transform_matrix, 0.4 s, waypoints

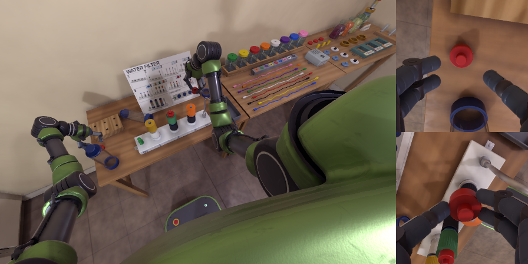R 634 -283 260, 0 0 -100, -84 -54 0, 27, tips 0 -21 145, 12 23 146, -12 24 146. L 681 318 76, 0 0 -100, 11 -99 0, 46, tips 0 32 145, 12 -31 147, -12 -31 147. Base. Camera 96 -30 831, 45 -23 -87, -45 -89 0
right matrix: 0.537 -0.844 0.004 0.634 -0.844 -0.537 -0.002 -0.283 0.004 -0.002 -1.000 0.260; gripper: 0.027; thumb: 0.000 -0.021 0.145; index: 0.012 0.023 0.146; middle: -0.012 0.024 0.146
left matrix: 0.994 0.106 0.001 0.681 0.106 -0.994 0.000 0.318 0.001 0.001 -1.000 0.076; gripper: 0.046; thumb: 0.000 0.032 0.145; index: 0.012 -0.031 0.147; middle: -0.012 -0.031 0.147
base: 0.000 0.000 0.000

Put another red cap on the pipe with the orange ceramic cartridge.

right matrix: 0.512 -0.858 -0.030 0.593 -0.859 -0.512 -0.004 -0.235 -0.012 0.028 -1.000 0.228; gripper: 0.012; thumb: 0.000 -0.008 0.141; index: 0.012 0.010 0.142; middle: -0.012 0.011 0.142
left matrix: 0.994 0.107 0.005 0.681 0.107 -0.994 0.002 0.317 0.005 -0.001 -1.000 0.075
